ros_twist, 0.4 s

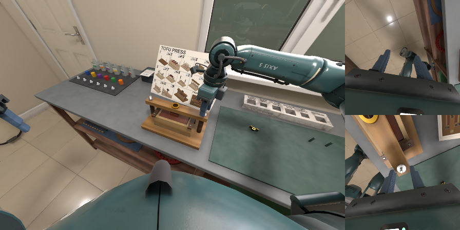R 425 -161 165, 0 1 -100, 74 -67 -1, 36. L 329 429 218, -1 -1 -100, 42 -91 0, 60. Base. Camera 110 -6 478, 69 -6 -72, -8 -100 0

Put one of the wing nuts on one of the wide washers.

right_twist: {linear: {x: -0.001, y: -0.134, z: 0.014}, angular: {x: 0.00, y: -0.02, z: 0.72}}
right_gripper: {position: 0.054}
left_twist: {linear: {x: 0.000, y: 0.000, z: 0.000}, angular: {x: 0.00, y: 0.00, z: 0.00}}
left_gripper: {position: 0.060}
cmd_vel: {linear: {x: 0.000, y: 0.000}, angular: {z: 0.000}}
